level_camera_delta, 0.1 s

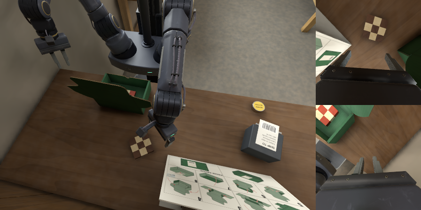R -446 521 483, -6 97 -25, -80 -20 -57, 26. L -17 597 181, -13 99 -6, -55 -2 83, 104. Base. Camera 1548, -3 89 45, 100 4 0

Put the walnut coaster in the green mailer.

R500500500 L452522482497512502500
